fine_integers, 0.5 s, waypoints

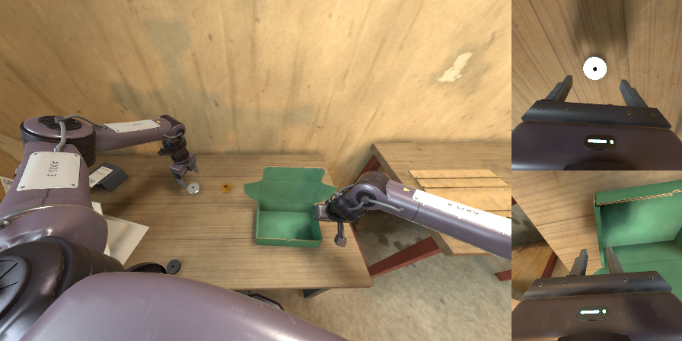R 492 -109 111, 27 9 -96, -27 96 1, 34. L 505 495 88, 0 0 -100, 100 0 0, 90. Base. Head 20 48. Camera 131 29 712, 63 23 -75, 34 -94 0
49234,-10886,11142,-3825,28297,717,3447,50513,49462,8771,-22152,-22224,-8,9034,0,0,0,3480,8375

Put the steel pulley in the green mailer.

49229,-10870,11144,-3826,28302,709,3447,50242,49745,3478,-22154,-22222,2,9634,2,-13,3,3472,8375
